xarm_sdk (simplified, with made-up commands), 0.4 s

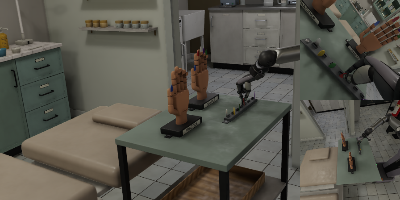R 458 -292 917, 0 0 -100, 100 -4 0, 0, tips 12 34 104, 14 44 105, 5 37 60, -8 34 54. Base. Camera -180 1204 1468, 57 -76 -31, -81 -58 -8
arm.set_servo_cartesian([457.9, -291.9, 917.1, -179.9, 0.0, 88.0])
arm.set_gripper_position(0)
arm.move_thumb(12.5, 34.3, 104.3)
arm.move_index(13.8, 44.4, 105.4)
arm.move_middle(5.1, 37.2, 59.6)
arm.move_ring(-8.2, 34.1, 53.7)
base.move(0.0, 0.0, 0.0)

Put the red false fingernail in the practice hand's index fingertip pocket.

arm.set_servo_cartesian([472.3, -258.4, 1001.6, -180.5, -0.1, 86.8])
arm.set_gripper_position(4)
arm.move_thumb(13.5, 45.0, 100.5)
arm.move_index(15.7, 34.6, 101.5)
arm.move_middle(5.2, 37.2, 55.5)
arm.move_ring(-8.2, 34.1, 50.3)
base.move(-0.1, 0.0, 0.0)
